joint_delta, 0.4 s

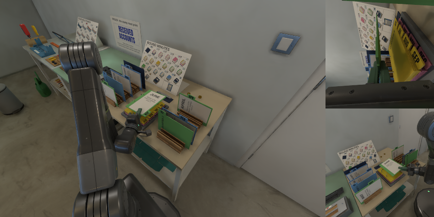R joints 29 60 124 24 -91 -94, 373 -352 887, 59 -81 -7, -13 -1 -99, 3. Torso joints 419. Base. Head -44 45. Camera -111 -58 1462, 50 -49 -71, -70 -72 0

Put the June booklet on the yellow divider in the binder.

R481491476519528487497 B500500500
